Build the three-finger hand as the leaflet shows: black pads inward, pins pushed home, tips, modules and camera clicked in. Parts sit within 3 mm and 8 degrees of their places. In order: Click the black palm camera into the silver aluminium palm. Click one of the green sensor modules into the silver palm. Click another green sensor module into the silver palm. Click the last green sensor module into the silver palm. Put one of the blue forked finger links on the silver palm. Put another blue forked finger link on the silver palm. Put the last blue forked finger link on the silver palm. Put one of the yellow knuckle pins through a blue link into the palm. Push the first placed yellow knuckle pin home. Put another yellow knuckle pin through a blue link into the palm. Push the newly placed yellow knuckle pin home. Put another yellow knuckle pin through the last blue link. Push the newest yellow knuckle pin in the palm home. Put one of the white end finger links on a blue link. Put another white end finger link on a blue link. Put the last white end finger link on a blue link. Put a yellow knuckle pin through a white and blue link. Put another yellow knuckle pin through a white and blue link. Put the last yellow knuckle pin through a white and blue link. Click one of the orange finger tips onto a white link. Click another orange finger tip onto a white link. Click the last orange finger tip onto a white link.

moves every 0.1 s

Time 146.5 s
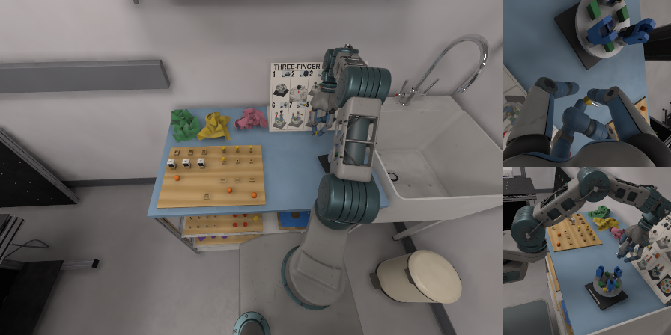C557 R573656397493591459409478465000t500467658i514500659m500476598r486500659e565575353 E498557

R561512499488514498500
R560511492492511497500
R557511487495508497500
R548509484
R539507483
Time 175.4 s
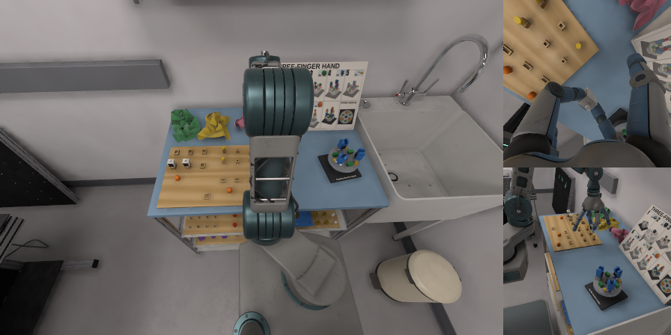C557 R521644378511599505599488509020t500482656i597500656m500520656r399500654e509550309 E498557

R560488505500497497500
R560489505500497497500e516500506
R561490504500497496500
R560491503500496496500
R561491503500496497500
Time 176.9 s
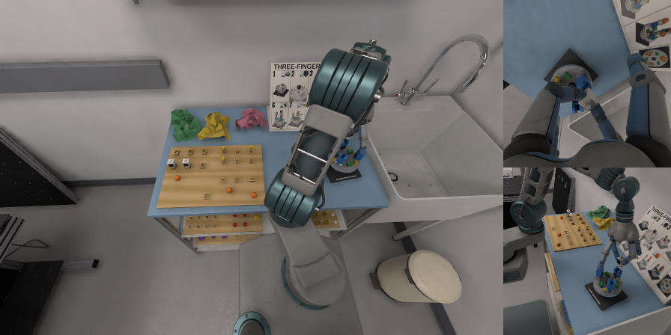C557 R592639380520598505596479520020t500482656i597500656m500520656r401500655e539552322 E498557

R500503500
hold
hold
hold
R500500499500501499500
R499501499500502497500
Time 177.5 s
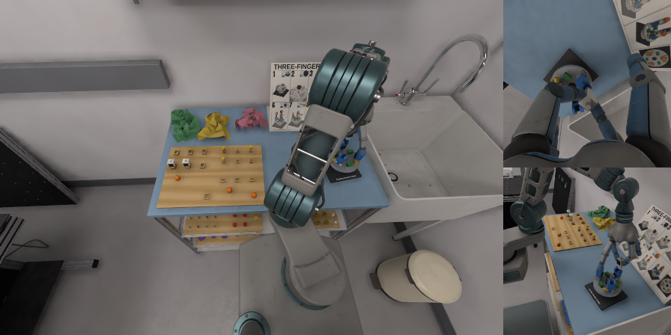C557 R592640380521598505596479520020t500482656i597500656m500520656r401500655e539552323 E498557

R497502499500501496500
R497503499
R497503499
R498502500
R497501500500500501500
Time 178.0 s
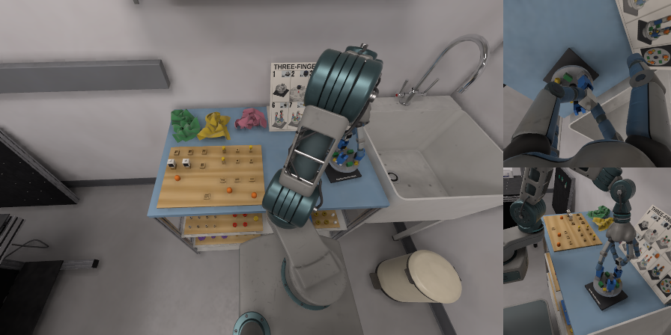C557 R591641380524597505595475519020t500482656i597500656m500520656r401500655e537552322 E498557

R498501500500500503500
R501502500499500506500
R505502500498500509500
R506503501498500511500t500519489m500467478r501500500
R506504501498500510500
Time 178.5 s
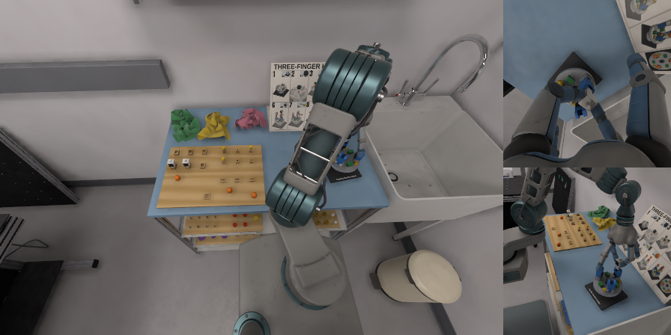C557 R591642380513599502597487519020t500482656i597500656m500520656r402500656e542553324 E498557

R505504501498500508500
R503505501499500506500
R502505500t500520489
R501505499m500467477
R500505500500500501500
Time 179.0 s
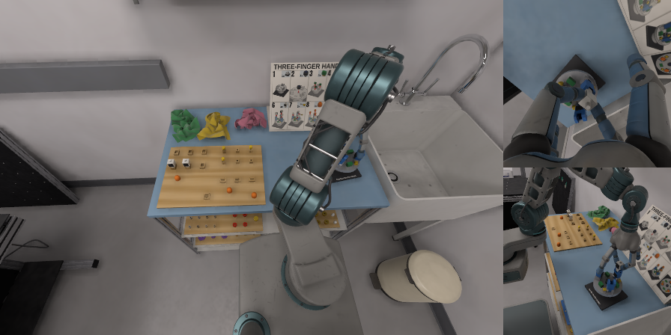C557 R593645380504600501598496519020t500482656i597500656m500520656r402500656e548555327 E498557

R500504500
R500503500
hold
hold
hold
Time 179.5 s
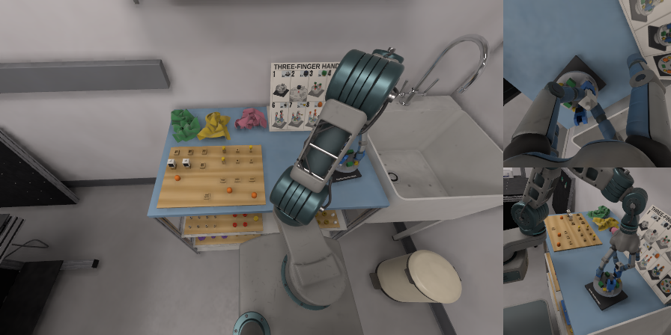C557 R592646380503600500598497519019t500482656i597500656m500520656r402500656e548555327 E498557

Rt500516492m500473484
Rt500505498m500490496
Rt500499500m500501500
Rt500497500m500503500
Rt500496500m500505500
